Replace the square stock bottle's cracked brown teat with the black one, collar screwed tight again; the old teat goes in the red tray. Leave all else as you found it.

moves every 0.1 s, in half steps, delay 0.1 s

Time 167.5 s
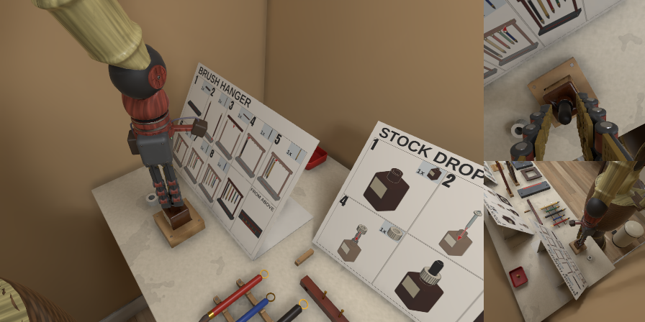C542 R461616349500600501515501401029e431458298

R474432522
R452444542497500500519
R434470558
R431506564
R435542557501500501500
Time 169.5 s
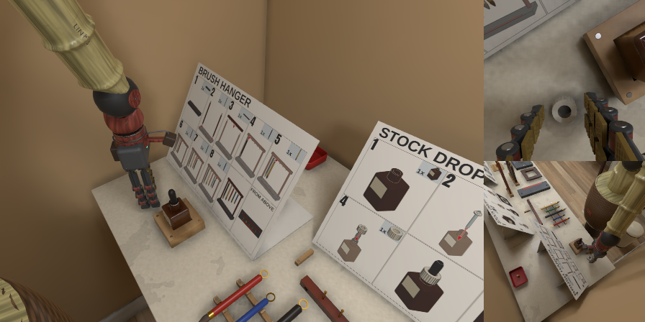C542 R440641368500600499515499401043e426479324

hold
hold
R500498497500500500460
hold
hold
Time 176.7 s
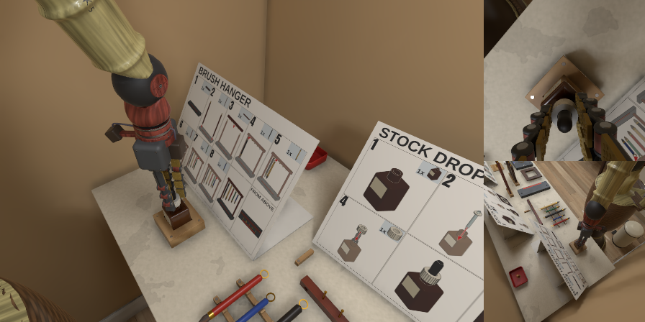C542 R460621349500600500533500594027e434462302

R499498499499610499500
R499498496500612500500
R499498496500612500500
R500498497500604500510
R499498499500564500500
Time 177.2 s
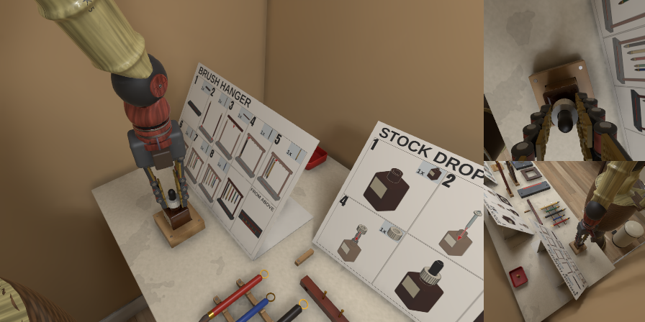C542 R460621349500600500598500521027e433462302

R499498499500524500500
hold
hold
R500496497
R500496497500492500500
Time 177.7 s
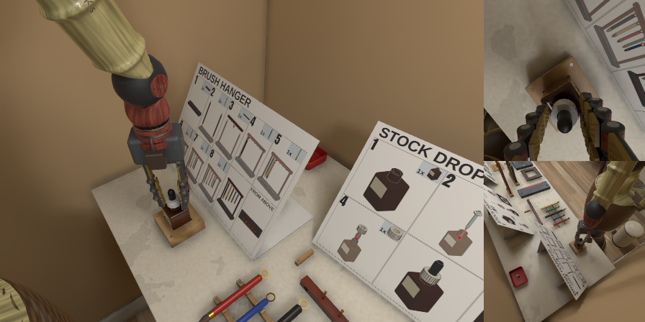C542 R460621349500600500599500510037e434462302

R500496497500452500500
R499498499500412500500
R499498499500392500500
R499496496500388500500
R499496496501388501500
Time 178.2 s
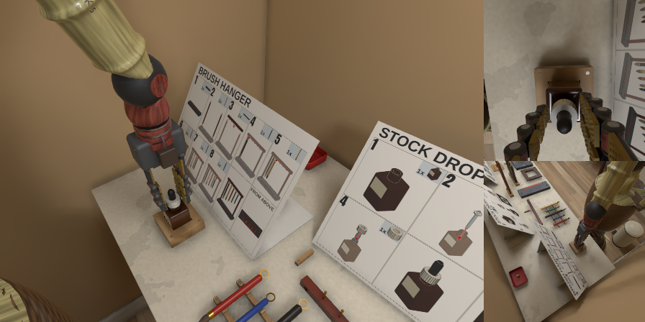C542 R460621349500600500565500576037e433462302

R500496497501390501500
R500498497500390500500
R500496497500388500500
R499496499500388500500
R499496499500390500500
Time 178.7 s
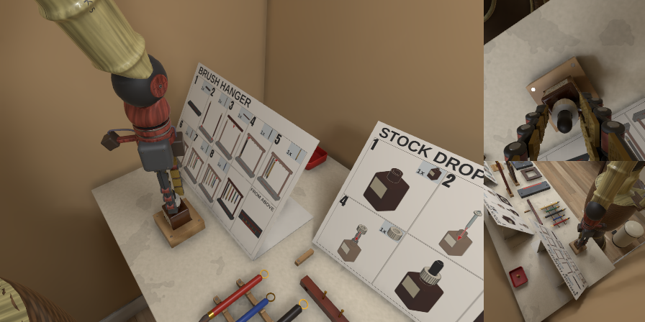C542 R460621349500600500467500594037e433462302

R500498497500390500500
R500498497501388501500
R500496497501388501500
R500496497500390500500
R499496499500390500500
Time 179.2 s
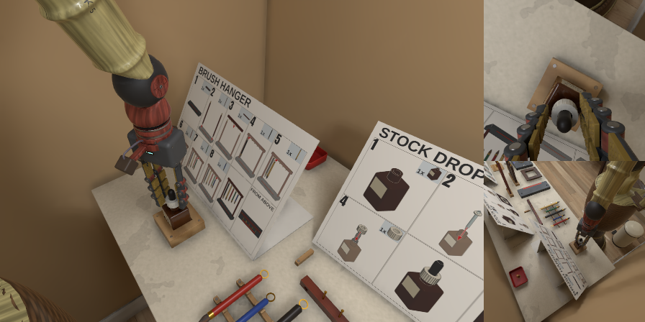C542 R460621349500600500402500519037e434462302

R497498497500388500500
R500496497500388500500
R500496497500390500500
R499496499503390500500
R497498497501388501500
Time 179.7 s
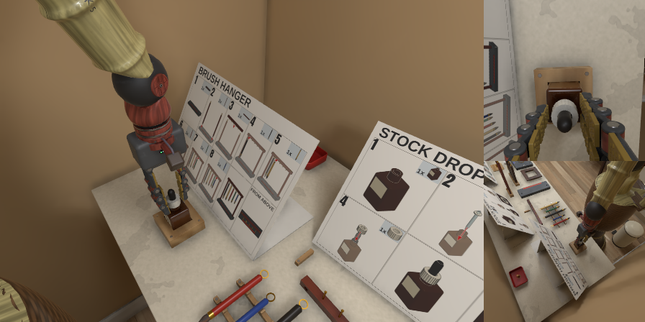C542 R460621349500600500434500425037e434462302

R500496497500388500500
R500496497501388499495
R499496499501390499500
R497498497500398500500
R500498497500434500500
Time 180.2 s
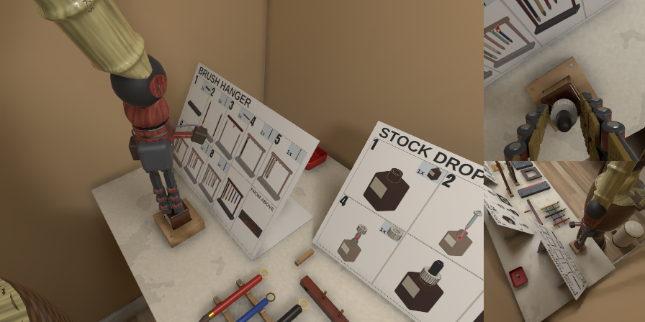C542 R460621349500600500530500405036e433462302

hold
hold
R499496499500500500487
hold
hold
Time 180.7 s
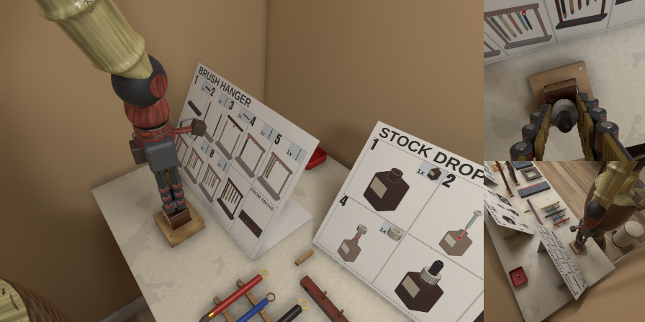C542 R460621349500600500541500409028e433463302

hold
hold
hold
hold
hold
R499496496500548500500
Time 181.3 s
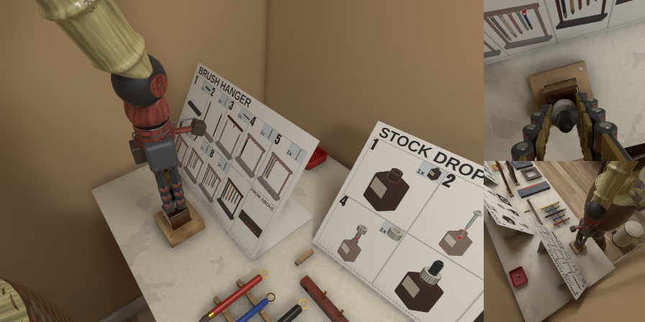C542 R460621349500600500541500409028e433463302

R499496496500594500500
R500496497500610500500
R500498497500610500500
R500498497500612500500
R500498497500612500500
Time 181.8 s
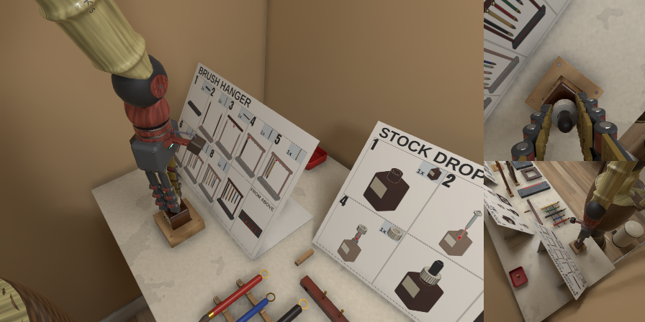C542 R460621349500600500457500410027e434463302

R500498497500610500500
R499496499500610500500
R499496499499612499500
R500496497499612499500
R500496497500612500500
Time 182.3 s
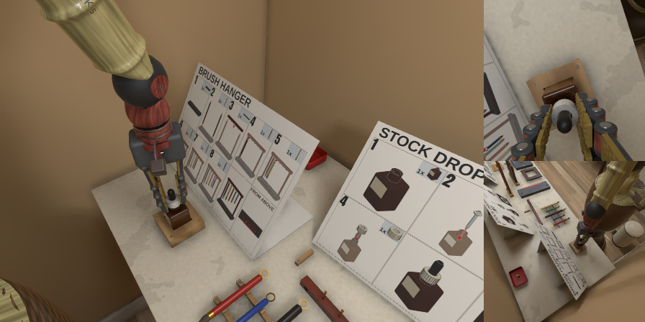C542 R460622349500600500400500492027e434463302

R499498496501612499500
R499498496500610500500
R500496497500610500500
R500496497499612499500
R500496497499612499500
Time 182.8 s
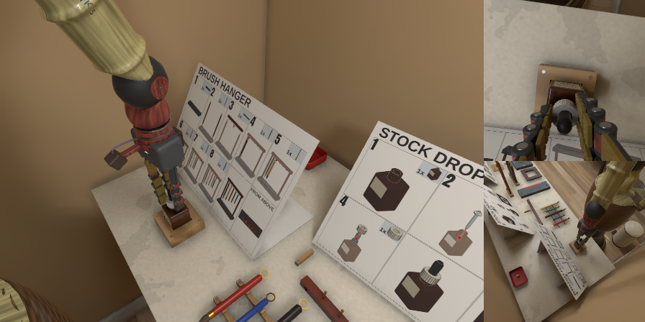C542 R460622349499600500443499582027e434463302

R500498497499612499500
R500498497500610500500
R499498496500610500500
R499498496499612499500
R500498497499612499500
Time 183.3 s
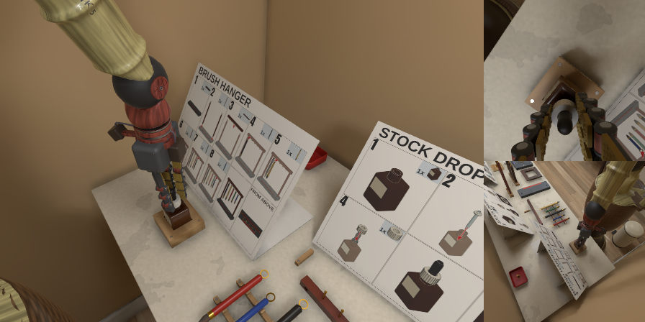C542 R460622349500600500543500590027e434463302

R499498499500612500500
R500498497500612500500
R499498496500604500510
R499496496500564500500
R500496497500522500500
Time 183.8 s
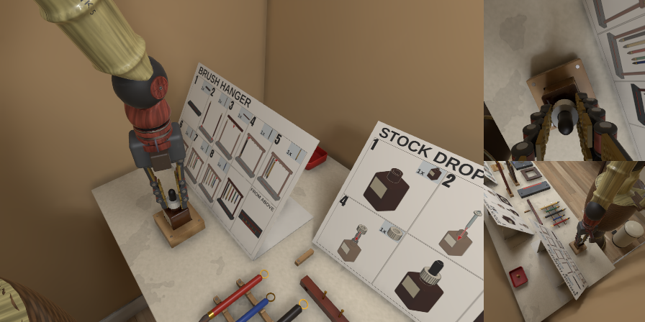C542 R460622349500600500599500514027e434463302

hold
R499496499500500500500
hold
R499498499500492500500
R500498497500454500500
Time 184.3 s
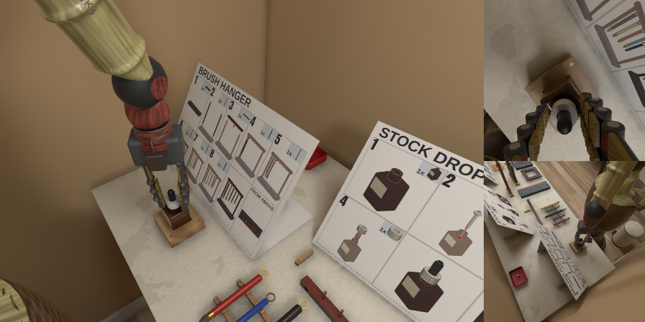C542 R460622349500600500599500511038e434463303

R500496497500412500500
R500496497500392500500
R499496499500388500500
R499496499500388500500
R500496497501390501500
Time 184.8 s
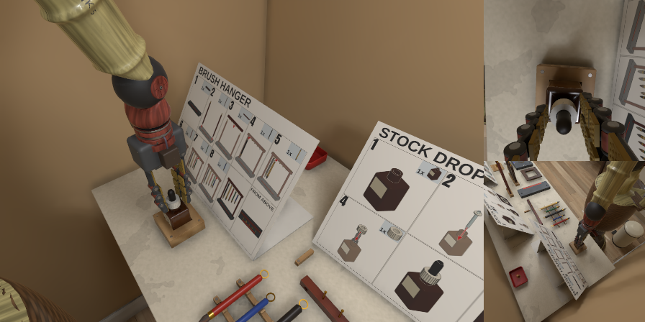C542 R460622349500600500557500582038e434463303

R500496497501390501500
R499498496500388500500
R497498497500388500500
R499496499500390500500
R501496499500390500500
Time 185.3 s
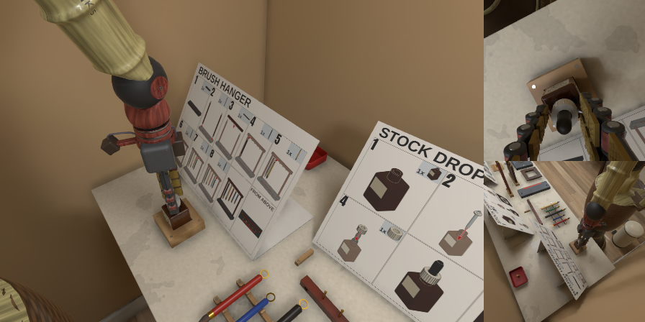C542 R460622349500600500457500590038e434463303

R500496497500388500500
R499498496500388500500
R499496499501390501500
R499496499501390501500
R500496497500388500500
